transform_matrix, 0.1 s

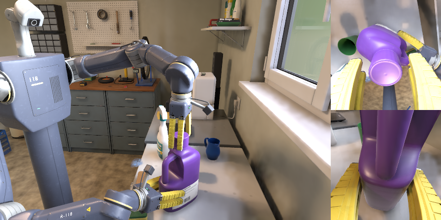R 707 -72 73, 40 85 -34, 90 -43 1, 83. L 727 -39 263, 0 0 -100, 0 -100 0, 82. Camera 899 -653 620, -32 88 -36, 94 35 0
right matrix: 0.140 0.904 0.404 0.707 0.309 -0.427 0.850 -0.072 0.941 0.006 -0.339 0.073; gripper: 0.083
left matrix: 1.000 -0.001 0.002 0.727 -0.001 -1.000 0.002 -0.039 0.002 -0.002 -1.000 0.263; gripper: 0.082

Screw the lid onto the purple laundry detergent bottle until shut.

right matrix: 0.142 0.904 0.402 0.707 0.310 -0.427 0.850 -0.072 0.940 0.004 -0.340 0.073; gripper: 0.075
left matrix: 1.000 -0.003 0.002 0.727 -0.003 -1.000 0.002 -0.039 0.002 -0.002 -1.000 0.265
